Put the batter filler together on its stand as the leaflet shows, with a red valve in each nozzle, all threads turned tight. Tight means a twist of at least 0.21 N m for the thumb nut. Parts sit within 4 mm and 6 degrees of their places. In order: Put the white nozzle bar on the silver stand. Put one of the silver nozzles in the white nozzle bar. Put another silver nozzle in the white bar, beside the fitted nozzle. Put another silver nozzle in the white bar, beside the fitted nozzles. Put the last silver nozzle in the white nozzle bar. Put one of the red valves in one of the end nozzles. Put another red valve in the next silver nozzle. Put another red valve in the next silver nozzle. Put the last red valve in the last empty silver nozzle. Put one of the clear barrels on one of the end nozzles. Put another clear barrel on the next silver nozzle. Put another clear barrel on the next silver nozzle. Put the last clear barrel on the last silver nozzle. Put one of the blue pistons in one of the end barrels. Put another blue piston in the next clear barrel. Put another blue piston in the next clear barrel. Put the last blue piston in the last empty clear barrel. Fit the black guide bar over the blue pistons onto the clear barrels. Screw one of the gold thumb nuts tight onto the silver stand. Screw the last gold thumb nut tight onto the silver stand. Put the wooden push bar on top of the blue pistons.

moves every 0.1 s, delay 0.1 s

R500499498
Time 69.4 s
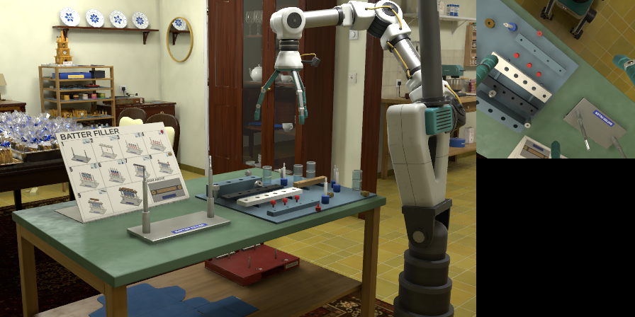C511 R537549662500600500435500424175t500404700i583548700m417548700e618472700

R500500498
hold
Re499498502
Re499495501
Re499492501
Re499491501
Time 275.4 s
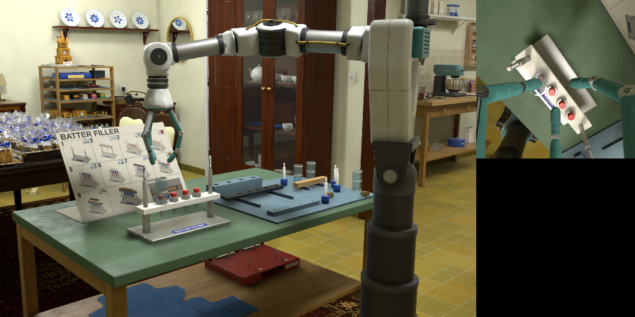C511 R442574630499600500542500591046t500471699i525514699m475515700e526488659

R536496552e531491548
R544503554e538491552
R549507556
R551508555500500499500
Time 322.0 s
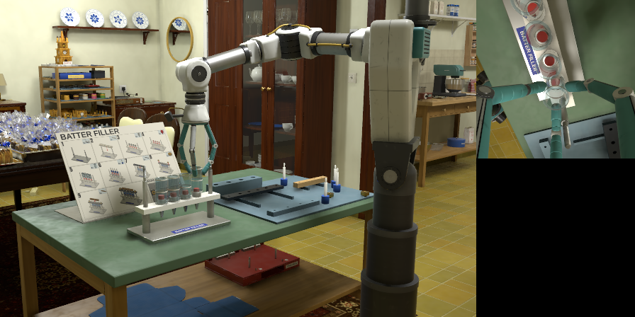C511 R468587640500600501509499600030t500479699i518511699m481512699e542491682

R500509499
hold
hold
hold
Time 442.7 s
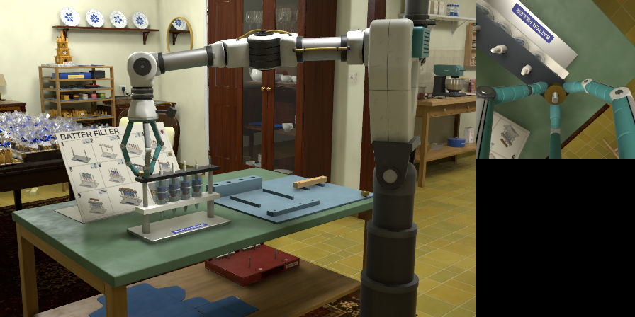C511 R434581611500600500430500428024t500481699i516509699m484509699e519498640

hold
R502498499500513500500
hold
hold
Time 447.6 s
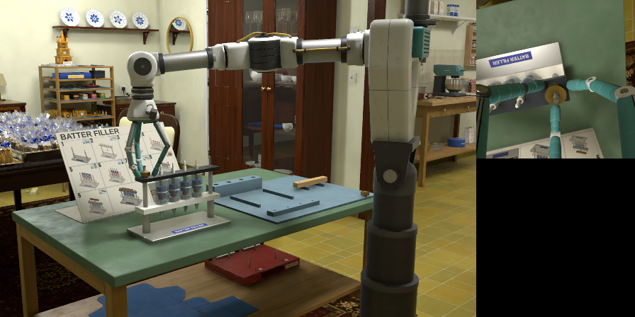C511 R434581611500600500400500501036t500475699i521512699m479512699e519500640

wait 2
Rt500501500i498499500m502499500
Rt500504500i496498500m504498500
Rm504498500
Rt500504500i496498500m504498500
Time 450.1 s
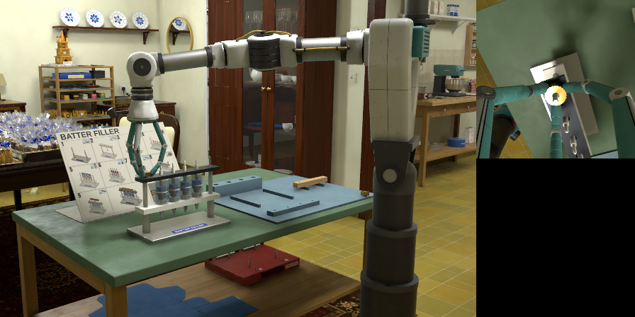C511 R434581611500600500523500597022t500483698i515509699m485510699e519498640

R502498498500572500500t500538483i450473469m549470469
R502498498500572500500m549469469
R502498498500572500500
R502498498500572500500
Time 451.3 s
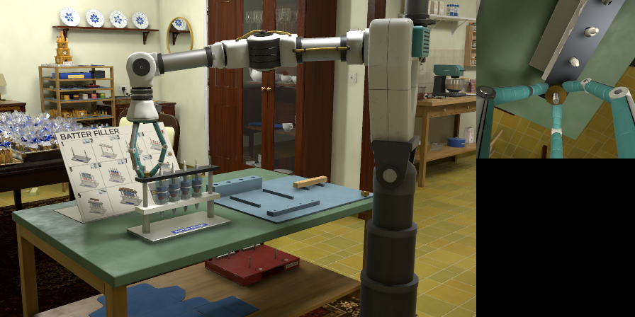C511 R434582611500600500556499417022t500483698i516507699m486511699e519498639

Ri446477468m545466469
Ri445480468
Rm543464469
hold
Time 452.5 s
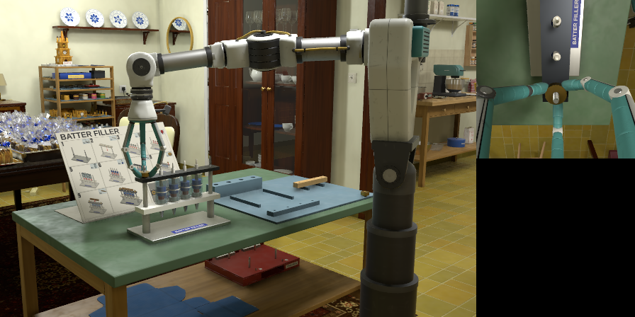C511 R434582611500600499519499402022t500482698i517506699m487511699e519498639

hold
Rt501529488i458481478m536474479
Rt500510497i484495495m512489495
Rt500499500i500501500m499500500
Rt500499500i500501500m499501500
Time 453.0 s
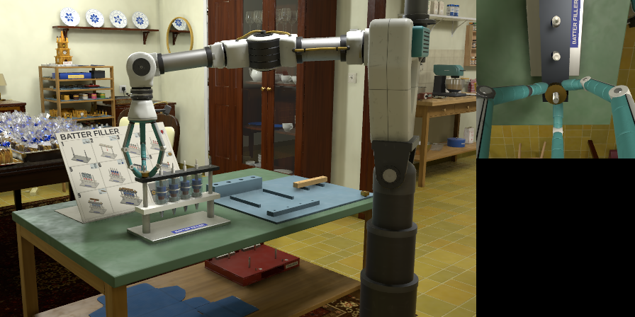C511 R434582611500600499519499402023t500482698i518506699m488511699e519498639

Rt500499500i501501500m498501500
Rt500499500i501502500m498501500
Ri501502500
hold
Rt500500499
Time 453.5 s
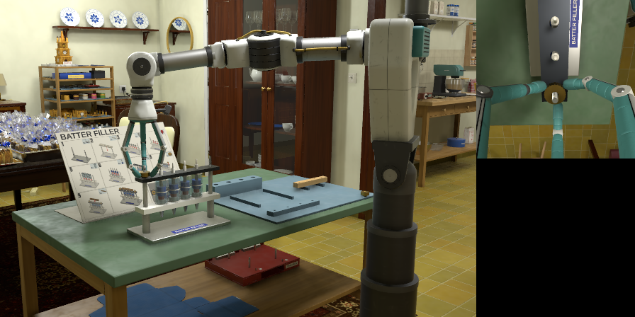C511 R434581611500600499519499402030t500478698i520508699m484513699e519498639

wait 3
R501490499
R502480499501499500500
R503465500501495500500
R506456502500490500500t500500501i501501500m498500500
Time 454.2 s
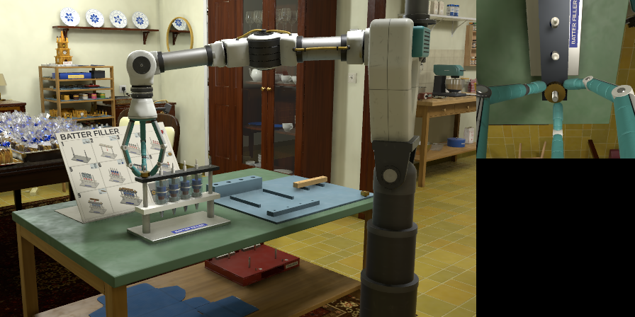C511 R434579611500600499519499402030t500478697i520508699m484513699e519497639

R510452505500486500500i501502500m496500500
R515456509500483500500t500499501i501503500m496499500
R521463513500481500500t500498501
R527472517500479500500i500502500
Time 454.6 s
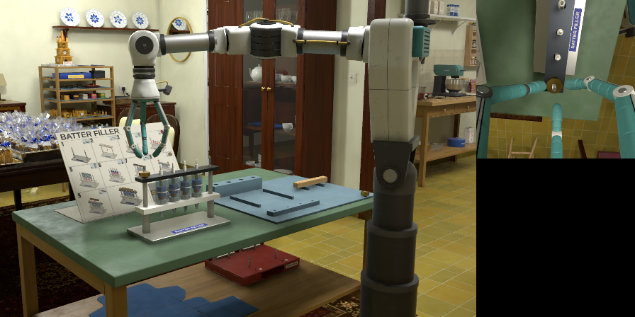C511 R436566612500600500531500405033t500478698i521510699m480513699e520489644

R534482522500477500500m499500500
R540491526500475500500
R547501530500474499500e530493554
R552507534500474499500
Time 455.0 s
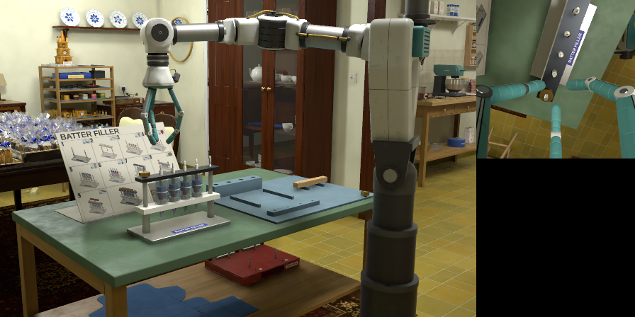C511 R446559619499600500553500415035t500476699i521512699m479512699e527483659

R556512537500474499500
R557514538500474499500t500499500i501500500
R558515538500473499500
R558515537500473499500
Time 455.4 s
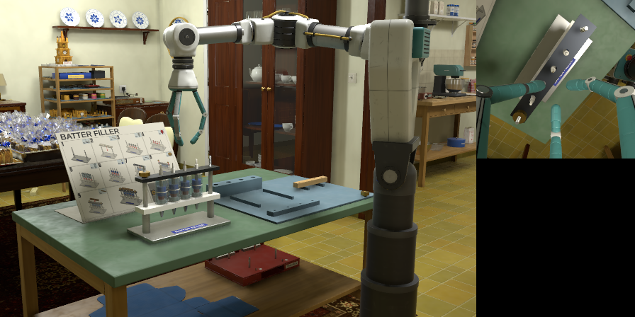C511 R462562631499600500575500434036t500476699i521512699m479513699e539482677

R558516537500473499500
R558516537500473499500
R558516538500473499500
R558515538500473499500e555507536
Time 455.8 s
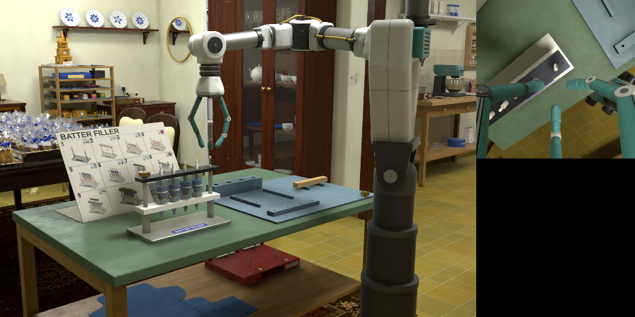C511 R480568643500600500591500459037t500475699i522512699m479513699e554484692

R558515538500474499500
R557515538500474499500
R557515537500474499500
R557515538500473500500i500501500m499500500
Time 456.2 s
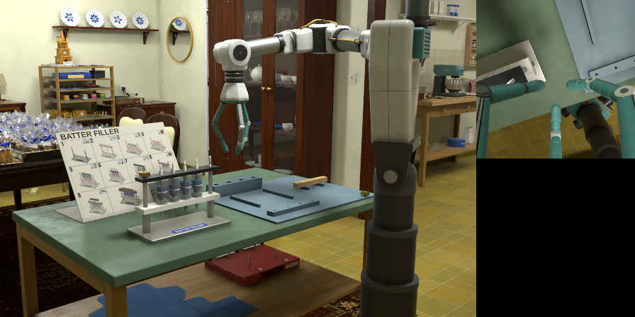C511 R498573656500600500599500486037t500475699i522512699m479513699e572487704

R558515538500473500500
R558515538500473500500
R558515538501473499500e568507512
R558515537501473499500
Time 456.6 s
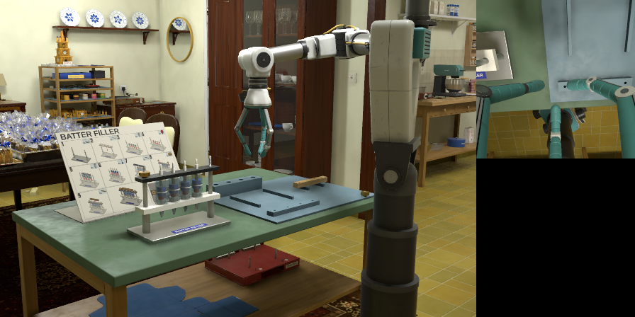C511 R516578668500600499599500516037t500475699i522513699m478513699e593490711

R557515537501473499500
R558515536500474500500
R558515536500474500500
R559515535500473500500t500499500i501500500
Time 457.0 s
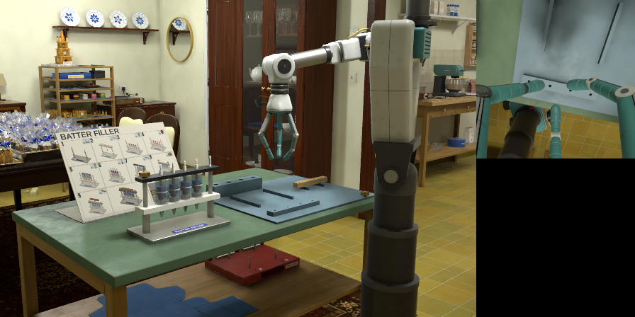C511 R534583681500600500590500544037t500475699i522513699m478513699e615493713

R560515534501473499500
R561516532501473499500
R563516531501473499500
R564515530500473500500
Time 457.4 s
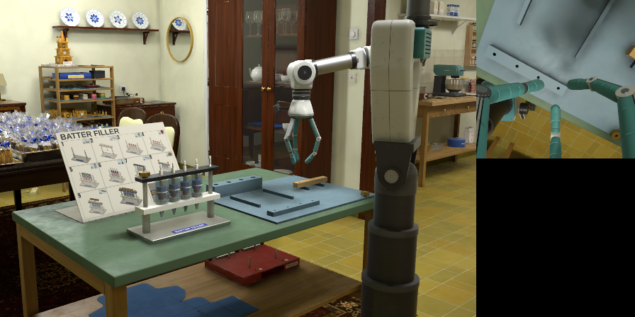C511 R553588692500600500574500568038t500474699i522513699m478513699e638497709

R565515528500473500500
R565515527500473500500e566507465
R566515525501473500500e561508462
R567515524501473499500m499501500
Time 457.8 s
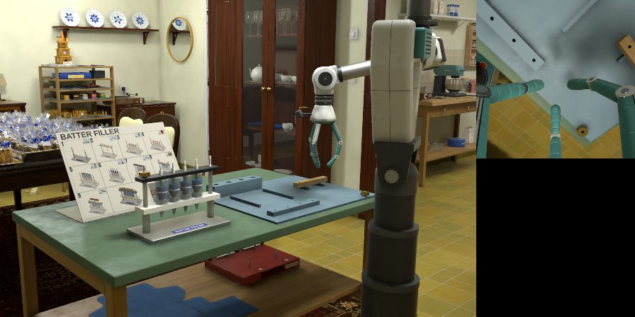C511 R573593702500600500551500586038t500474699i522513699m478513699e660499701

R566515523501474500500
R565514522500474500500
R564514522500475500500e541501461
R561516521500475499500
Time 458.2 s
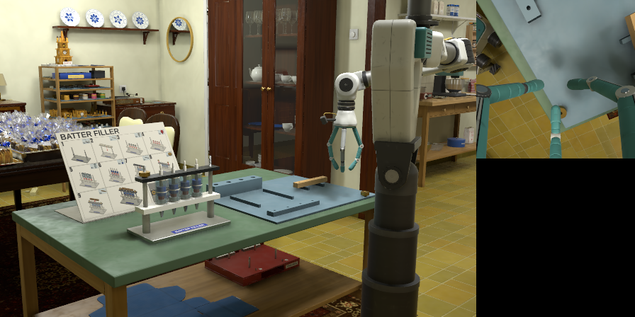C511 R594599710500600500524500597039t500474699i522513699m477513699e677500688

R549526516501476499500
R534535511501479499500e509501490
R519539505501486500500e498504501
R508534502500492500500e494506506
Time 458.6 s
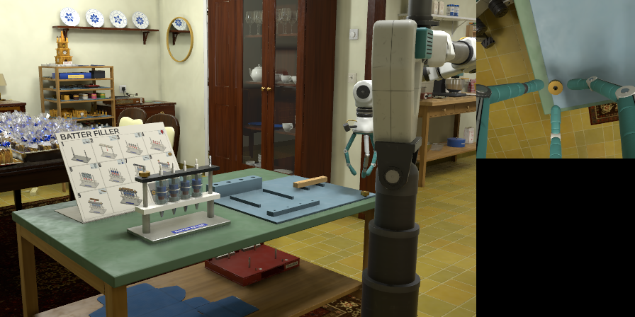C511 R611606716500600500498500600039t500474699i522513699m477513699e685500680

R503523500e495503506
hold
hold
hold
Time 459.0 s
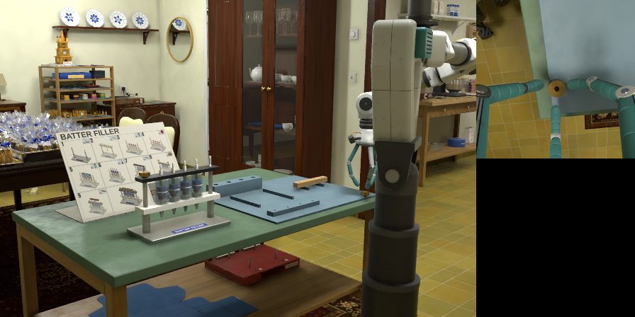C511 R613615716500600500491500600039t500474699i522513699m477513699e684501681

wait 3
R498499499
R497499499
hold
hold
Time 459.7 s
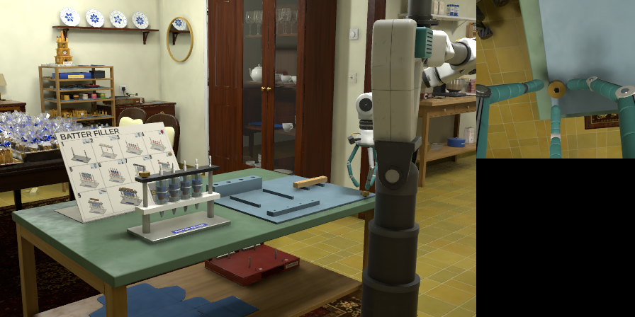C511 R613616716500600500491500600039t500474699i522513699m477513699e684501681

hold
R502506501
R504513502
R504519502
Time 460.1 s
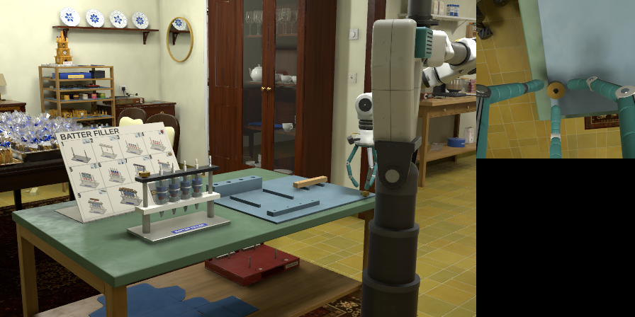C511 R612616717500600500491500600039t500474699i522513699m477513699e683501682

R503519501
R501514500
hold
hold
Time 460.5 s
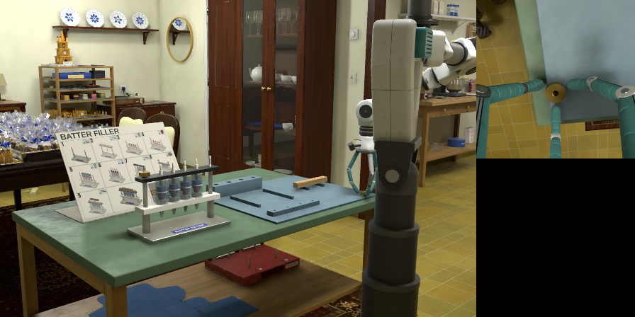C511 R613622717500600500491500600039t500474699i522513699m477513699e681501684

Rt500502500i498499500m502499500
Rt500504500i496498500m504497500
Rt500504500
Rt500504500i496498500m504498500
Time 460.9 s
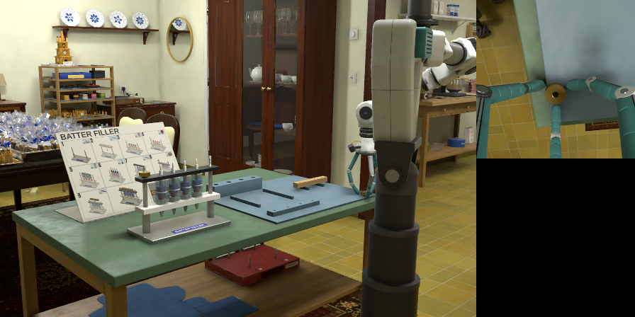C511 R614623718500600500491500600035t500476699i521512699m479512699e681501684

Rt500504500i496498500m504498500
Rt500504500i496498500m504498500
Rt500499500i501500500m504498500
Rt500503499i495497498m505497498
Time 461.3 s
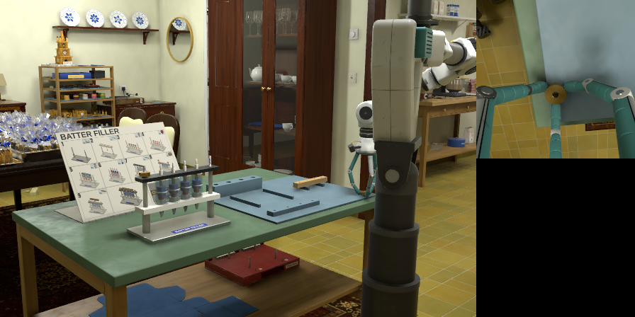C511 R613623717500600500491500600027t500480700i517510700m483510700e681501684

Rt500510497i487492495m512493495
Rt500513496i484491494m514492494
R499498499i485492495m513493495
R499496499
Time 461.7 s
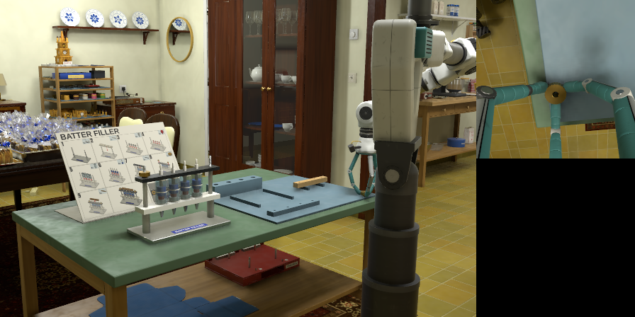C511 R614623717500600500491500600024t500481699i516510699m485509699e681501684

R499492499t500510497i486491495m513492495e503502497
R500484499e507502493
R500478499
R500480498
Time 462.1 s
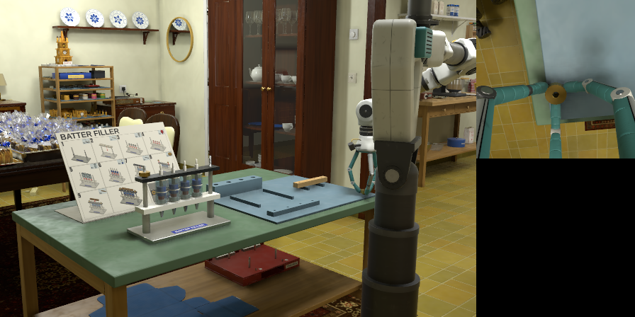C511 R613620718500600500491500600024t500482699i516510699m484509699e682501683

R500487498t500511497i485490495m514492495
Rt500513496i483489494m517491494
Rt500514496i481488493m519490493
Rt500515495i480487492m520489492
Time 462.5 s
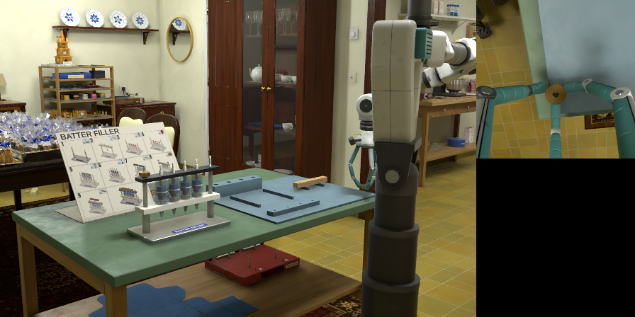C511 R613616717500600500491500600024t500482699i516510699m485509699e684501681

hold
R498496498
R490486495501498500500
R478474490501496500500
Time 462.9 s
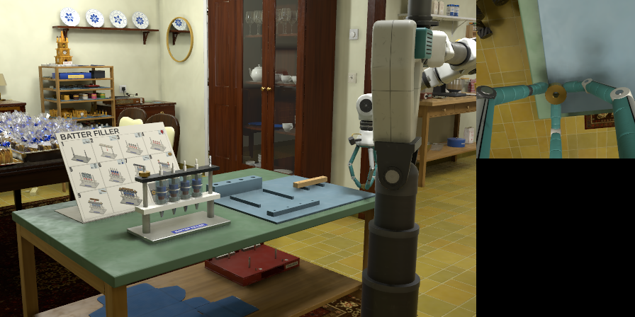C511 R613616717500600500491500600023t500482698i516510699m485509699e684501681

R461469483500493500500e488499513
R447469476500492500500e476501523
R437473472500491500500e467501531
R434475470500490499500e459500536
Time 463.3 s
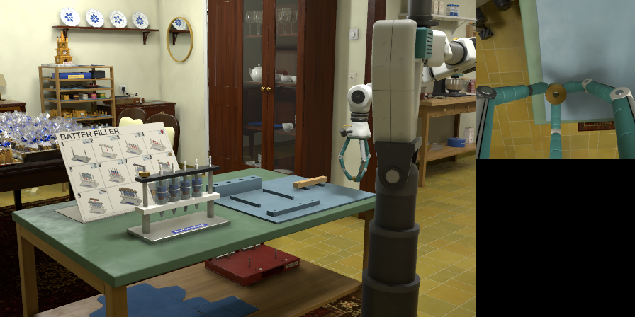C511 R601607712500600501484499599023t500482698i516510699m485509699e681500684

R433475469500490500500e453498537
R433475468500490500500e448497537
R434475467500490500500e445496535
R434476467500490500500
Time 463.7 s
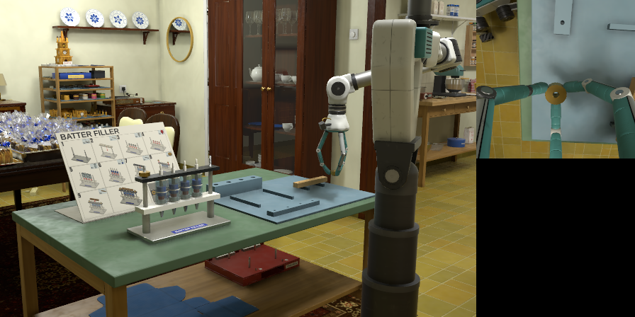C511 R580600703500600501474499597023t500482698i516510699m485509699e667500696

R434475467500490500500
R434475467500490500500
R435475466500490500500
R435475465500491501500
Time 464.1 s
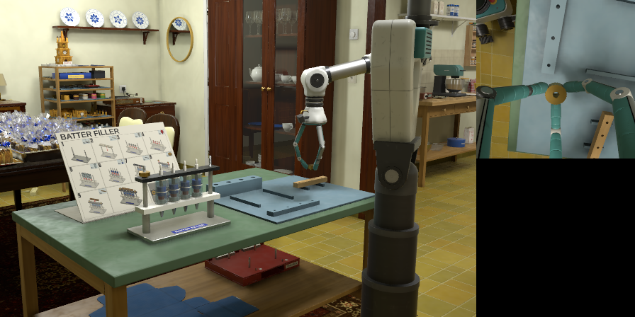C511 R559593693500600501464499593023t500482698i516510699m485509699e646498707

R436476465500491501500e428488515
R436475464500490501500e428486509
R436475464500490500500e426483505
R437475463500490500500e427485500
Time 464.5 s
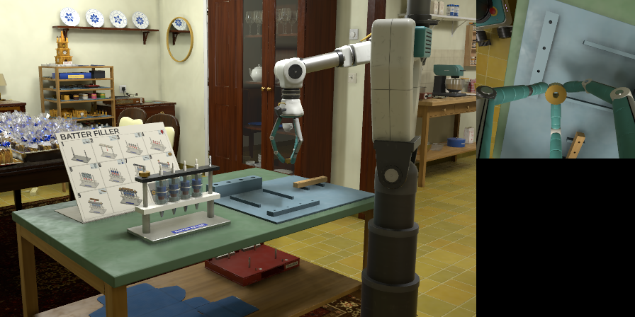C511 R539585683500600501454499589023t500482698i516510699m485509699e623494712

R437475463500490500500
R437475463500490501500
R437475463500490501500
R437475463500490501500
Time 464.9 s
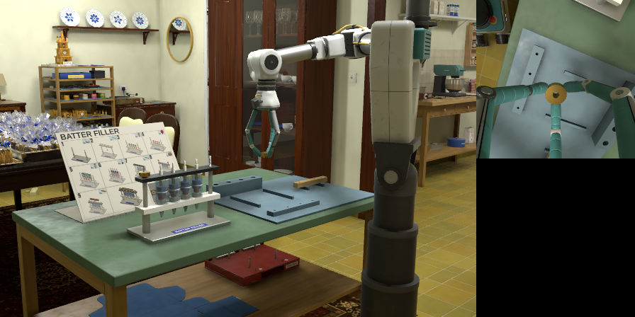C511 R519578672500600501445499583023t500482698i516510699m485509699e598490712

R437475462500490501500
R437475463500490501500
R437475462500490501500
R438477463500490500500e441489469
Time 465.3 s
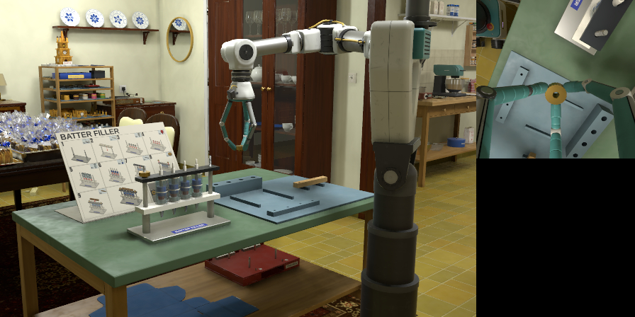C511 R498571661500600501436499577023t500482698i516510699m485509699e577486705

R442482465500491500500
R449490469501491501500
R465504478
R482515488
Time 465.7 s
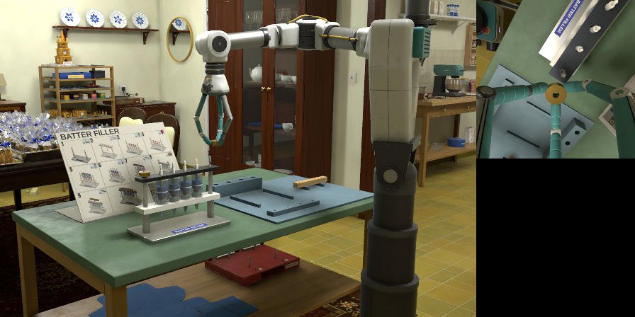C511 R480566651500600501428500570023t500482698i516510699m485509699e558483695

R494515495500499501500
Rt500514496i479487492m519488493
hold
R501500499
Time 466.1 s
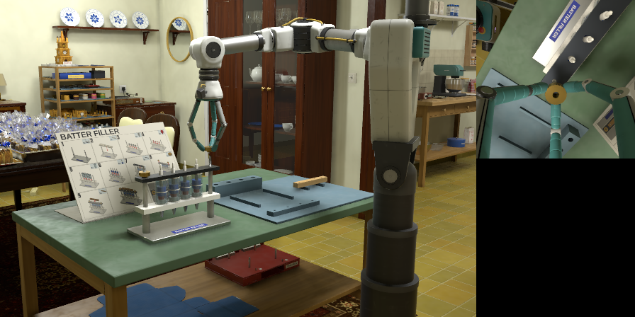C511 R477570649500600501427499568023t500482698i516509699m485509699e554486692

hold
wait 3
R502499498
hold
hold
